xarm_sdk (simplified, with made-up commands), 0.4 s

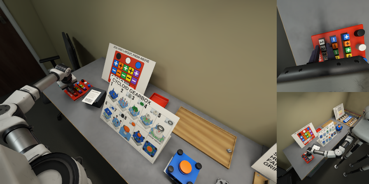R 515 632 46, 0 33 -94, 100 0 0, 23. Base. Camera 336 -153 727, 53 42 -74, 64 -77 2
arm.set_servo_cartesian([515.3, 631.9, 46.0, 179.8, -19.2, 90.0])
arm.set_gripper_position(180)
base.move(0.0, 0.0, 0.0)

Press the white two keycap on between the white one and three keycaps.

arm.set_servo_cartesian([515.1, 631.0, 43.4, 179.6, -3.1, 90.1])
base.move(0.0, -0.2, 0.0)
